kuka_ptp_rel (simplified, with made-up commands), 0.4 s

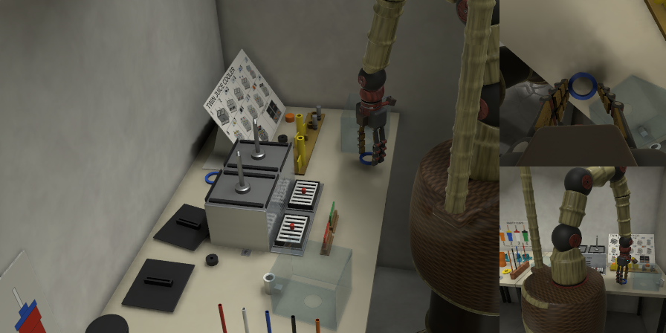R joints 3 19 42 105 0 14 -92, 467 -26 56, 0 0 -100, 100 -3 0, 62. Torso joints 337. Base. Camera -666 1104 1164, 70 -42 -58, -57 -82 -10

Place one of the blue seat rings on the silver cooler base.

PTP_REL {A1 -8.89, A2 -5.06, A3 -4.89, A4 0.65, A5 0.46, A6 9.43, A7 11.23}
GRIP(59.2)
